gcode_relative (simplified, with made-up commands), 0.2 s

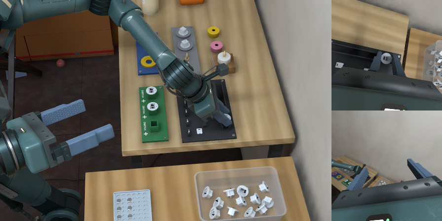R 401 -185 1280, 81 58 -7, 56 -74 37, 110. L 631 224 838, 58 10 -81, 18 -98 0, 29. Base. Camera 592 -748 1946, -8 66 -75, 100 9 -3

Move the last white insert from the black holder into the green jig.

T2 G91 G1 X0.0 Y-0.1 Z5.5 A0.0 B0.0 C0.0 S23.0
